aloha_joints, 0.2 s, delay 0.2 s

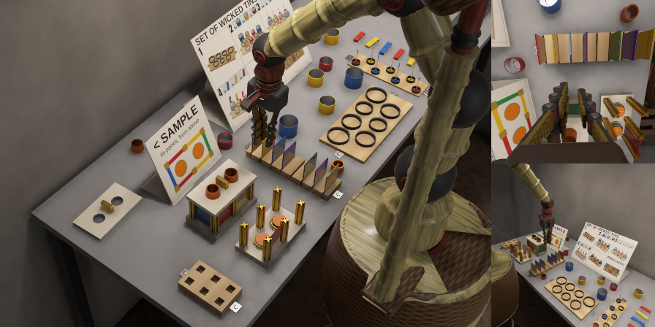R joints -1 -5 36 110 1 40 85, 457 15 159, -1 1 -100, -100 -9 1, 16. Torso joints 258. Base. Camera -300 985 1398, 44 -52 -74, -75 -66 2
[-0.023, -0.080, 0.621, 1.917, 0.025, 0.692, 1.487, 0.12, 0.258, 0.000, 0.000, 0.000]

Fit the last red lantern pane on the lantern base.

[0.098, 0.097, 0.616, 1.745, 0.007, 0.682, 1.380, 0.12, 0.257, 0.000, 0.000, 0.000]
